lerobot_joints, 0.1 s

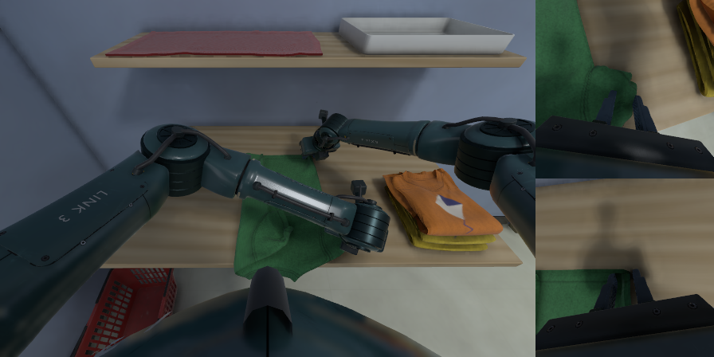R joints 85 22 -110 60 -104 41 -142, 691 -149 798, 54 11 -83, 21 -98 1, 28. L joints 84 -15 -108 88 52 -69 90, 380 -201 798, 45 -24 -86, -44 -90 2, 30. Torso joints 329. Base. Head 0 45. Camera 110 0 1259, 71 0 -71, 0 -100 0
{"right_j1.pos": 85.5, "right_j2.pos": 21.9, "right_j3.pos": -109.9, "right_j4.pos": 59.8, "right_j5.pos": -104.0, "right_j6.pos": 40.6, "right_j7.pos": -142.3, "right_grip.pos": 26, "left_j1.pos": 83.7, "left_j2.pos": -14.9, "left_j3.pos": -108.4, "left_j4.pos": 88.3, "left_j5.pos": 52.1, "left_j6.pos": -68.9, "left_j7.pos": 90.1, "left_grip.pos": 27, "t1.pos": 329.0, "forward.pos": 0.0, "left.pos": 0.0, "turn_left.pos": 0.0, "pan.pos": 0.0, "tilt.pos": 45.0}

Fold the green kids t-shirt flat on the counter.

{"right_j1.pos": 85.0, "right_j2.pos": 21.5, "right_j3.pos": -109.9, "right_j4.pos": 59.2, "right_j5.pos": -104.0, "right_j6.pos": 40.3, "right_j7.pos": -142.5, "right_grip.pos": 22, "left_j1.pos": 83.3, "left_j2.pos": -14.8, "left_j3.pos": -108.7, "left_j4.pos": 88.1, "left_j5.pos": 51.8, "left_j6.pos": -68.6, "left_j7.pos": 90.1, "left_grip.pos": 23, "t1.pos": 328.7, "forward.pos": -0.1, "left.pos": 0.0, "turn_left.pos": 0.0, "pan.pos": 0.0, "tilt.pos": 45.0}
